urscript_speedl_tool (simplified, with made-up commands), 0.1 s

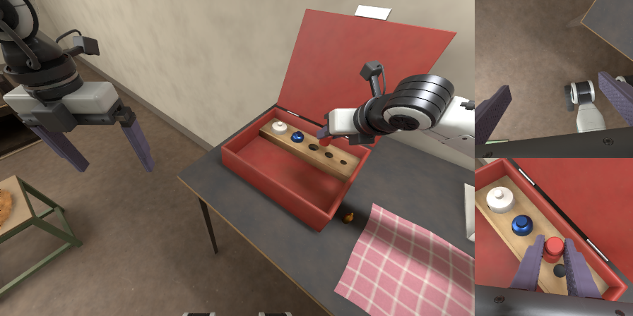R 251 346 401, 0 77 64, 100 0 1, 28. L -251 296 250, 0 100 0, 100 0 0, 128. Head 0 48. Camera 445, 0 74 67, 100 0 0

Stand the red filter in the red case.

right: speedl(in_tool([0.001, -0.053, 0.066, -0.11, 0.03, 0.14]), a=5)
right: rq_move(203)
left: speedl(in_tool([0.000, 0.000, 0.000, 0.00, 0.00, 0.00]), a=5)
left: rq_move(0)
set_head([0.00, 0.00])
